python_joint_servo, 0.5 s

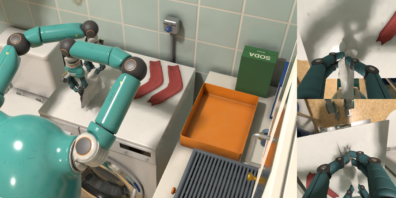R joints 142 46 -85 105 116 -86 6, 412 9 1006, 3 -1 -100, 14 99 0, 0, tips 0 -3 145, 12 12 146, -12 16 146. L joints 134 38 -88 69 -67 92 -35, 559 7 984, -3 0 -100, -8 -100 0, 1, tips 0 5 143, 12 -12 145, -12 -14 145. Torso joints 384. Base. Camera -564 -744 2181, 63 28 -72, 37 -93 -3
right.servo_j([2.476, 0.800, -1.477, 1.825, 2.031, -1.498, 0.099])
right.gripper.move(0.000)
right.move_thumb(0.000, -0.003, 0.145)
right.move_index(0.012, 0.012, 0.146)
right.move_middle(-0.012, 0.016, 0.146)
left.servo_j([2.337, 0.655, -1.527, 1.205, -1.173, 1.604, -0.611])
left.gripper.move(0.001)
left.move_thumb(0.000, 0.005, 0.143)
left.move_index(0.012, -0.012, 0.145)
left.move_middle(-0.012, -0.014, 0.145)
torso.move(0.384)
base.move(0.000, 0.000, 0.000)

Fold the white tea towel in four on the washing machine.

right.servo_j([2.433, 0.876, -1.498, 1.918, 1.992, -1.456, 0.098])
right.move_thumb(0.000, 0.026, 0.124)
right.move_index(0.012, -0.011, 0.135)
right.move_middle(-0.012, -0.008, 0.136)
left.servo_j([2.312, 0.578, -1.535, 1.161, -1.193, 1.569, -0.590])
left.gripper.move(0.000)
left.move_thumb(0.000, -0.020, 0.127)
left.move_index(0.012, 0.009, 0.135)
left.move_middle(-0.012, 0.007, 0.135)
